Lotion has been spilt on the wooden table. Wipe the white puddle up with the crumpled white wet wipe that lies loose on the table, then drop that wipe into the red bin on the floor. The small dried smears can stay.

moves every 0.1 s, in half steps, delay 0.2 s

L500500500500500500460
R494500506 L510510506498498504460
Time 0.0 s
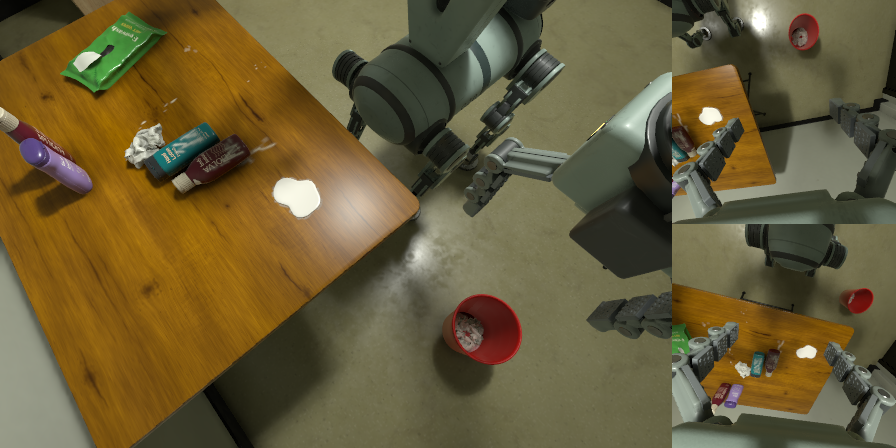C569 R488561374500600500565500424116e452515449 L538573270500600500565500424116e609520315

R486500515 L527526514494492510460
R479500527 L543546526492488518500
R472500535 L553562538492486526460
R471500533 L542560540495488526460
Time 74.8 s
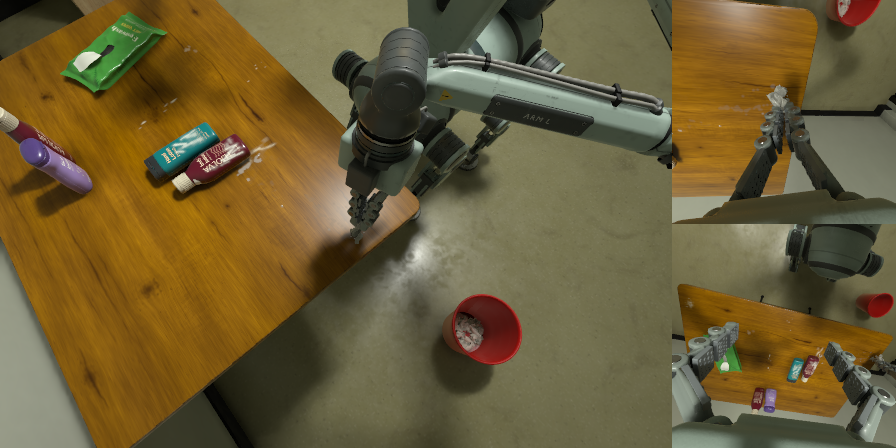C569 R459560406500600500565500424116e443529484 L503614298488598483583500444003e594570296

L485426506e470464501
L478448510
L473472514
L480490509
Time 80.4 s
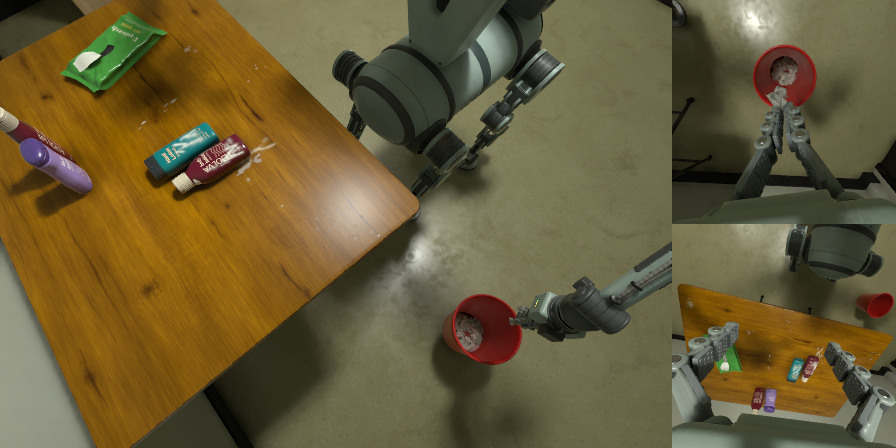C569 R459560406500600500565500424116e443529484 L597703266500600500584500446003e635580310

hold
L500500500500500500540
L500500500500500500540
L500500500500500500540
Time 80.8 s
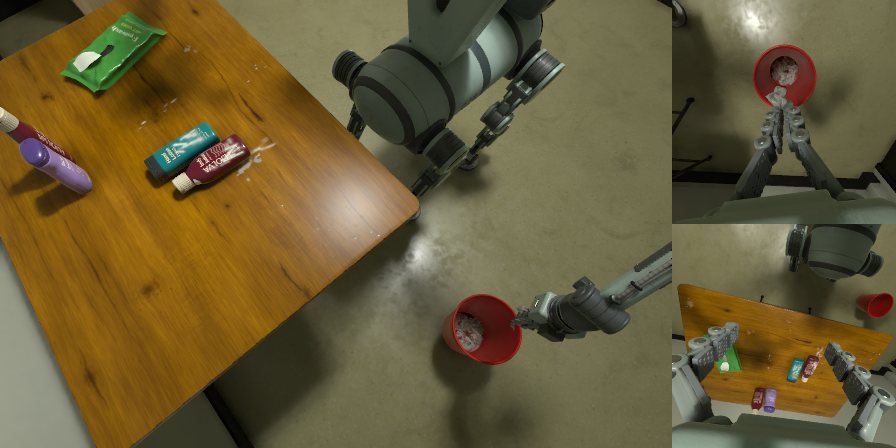C569 R459560406500600500565500424116e443529484 L596703266500600500584500446003e635580310

L500500500500500500540
L500500500500500500540
L500500500500500500540
L500500500500500500540
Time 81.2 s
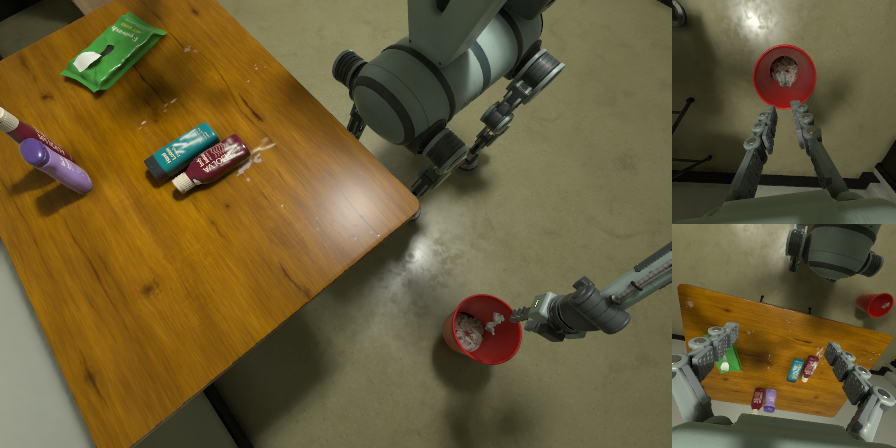C569 R459560406500600500565500424116e443529484 L596703266500600500584500446043e635580310

L500500500500500500530
hold
hold
L498498501
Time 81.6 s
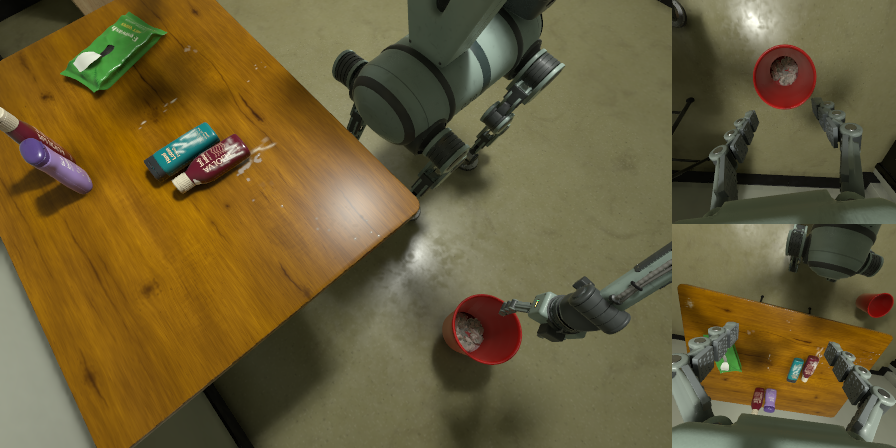C569 R459560406500600500565500424116e443529484 L596703266500600500584500446080e635580310

L490484503
L479462503498500501500
L465438507496500500500
L454422509496502500500
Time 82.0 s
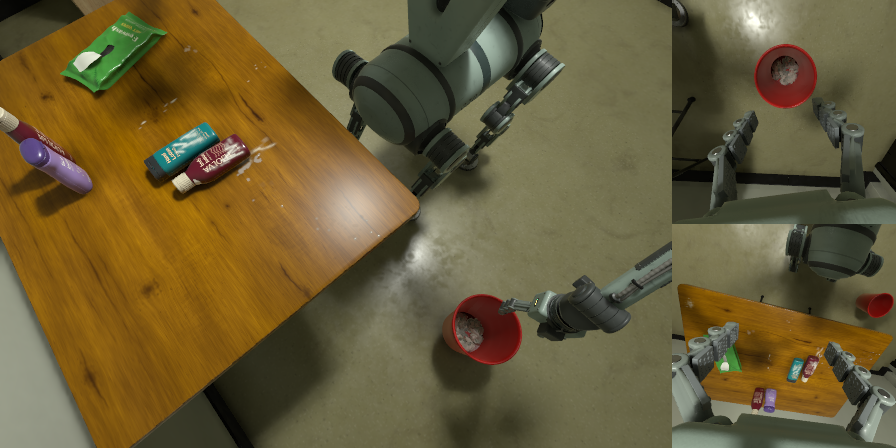C569 R459560406500600500565500424116e443529484 L594699266500600499584500446080e636578311

L456426508497502499500
L465438507497500499500
R500500500 L475456505
L481468504498500501500
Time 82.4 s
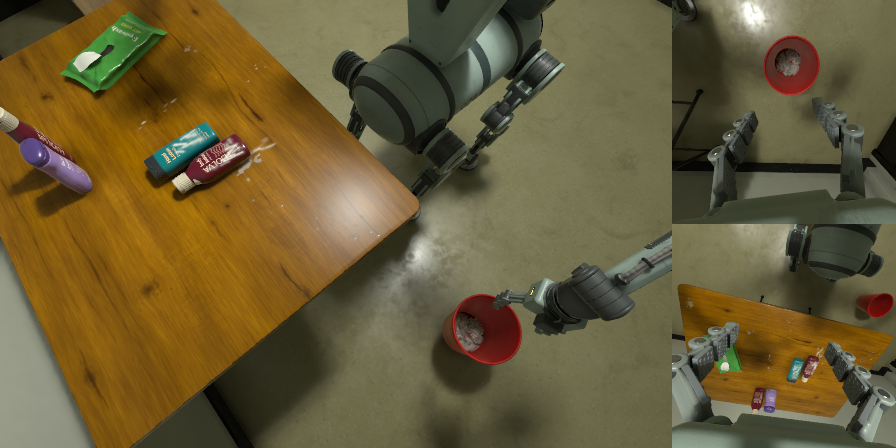C569 R459560406500600500565500424116e443529484 L585683268500600496584497446080e641574314

L489482502
L496494500
hold
hold
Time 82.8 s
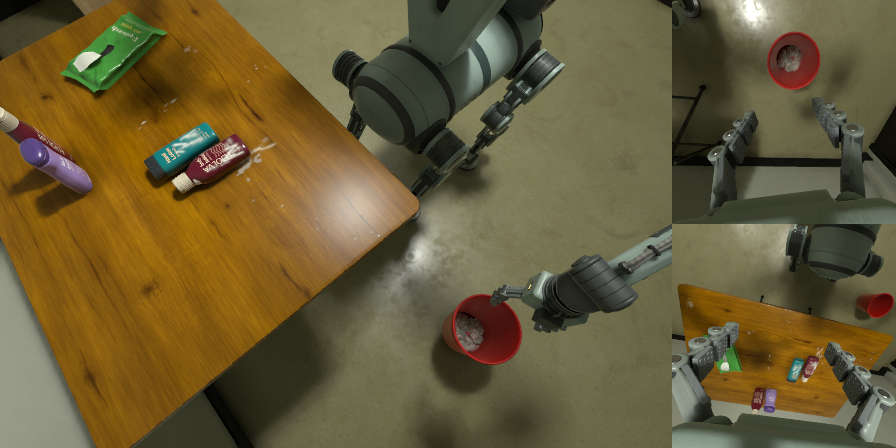C569 R459560406500600500565500424116e443529484 L583679269500600495584497446080e642573314

hold
hold
hold
hold
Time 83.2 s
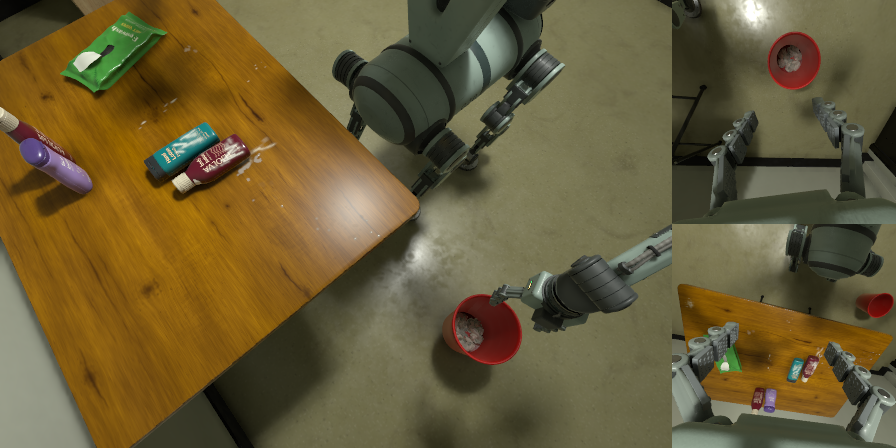C569 R459560406500600500565500424116e443529484 L583679269500600495584497446080e642573314

hold
hold
hold
hold
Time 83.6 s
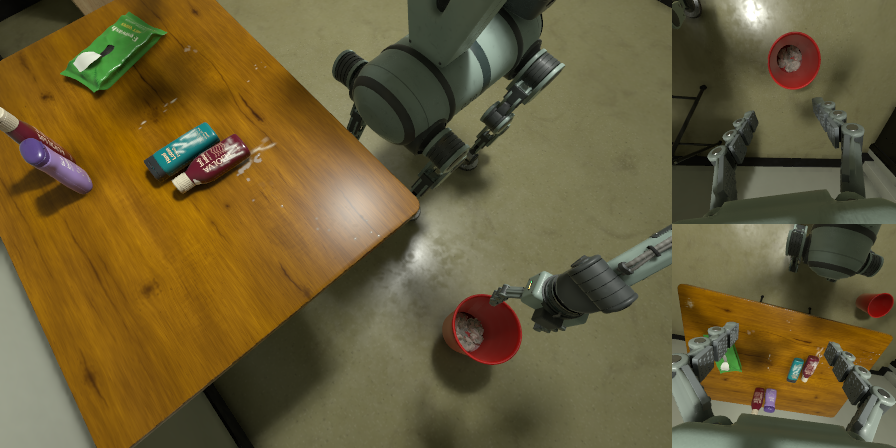C569 R459560406500600500565500424116e443529484 L583679269500600495584497446080e642573314

hold
hold
hold
hold
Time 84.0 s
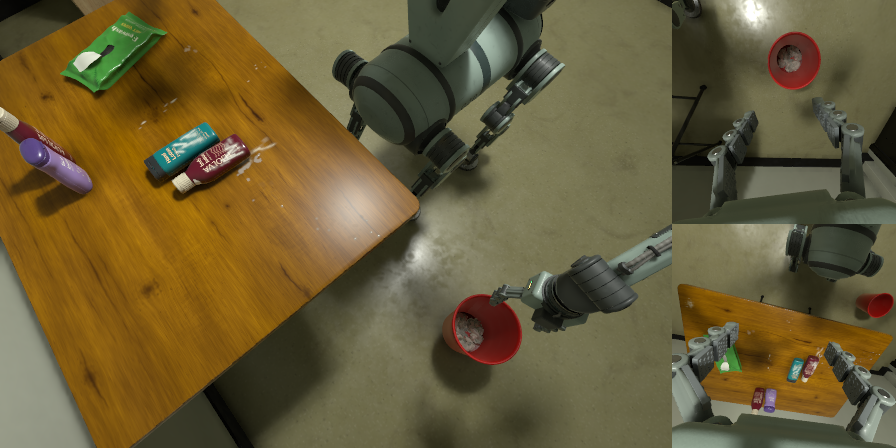C569 R459560406500600500565500424116e443529484 L583679269500600495584497446080e642573314

hold
hold
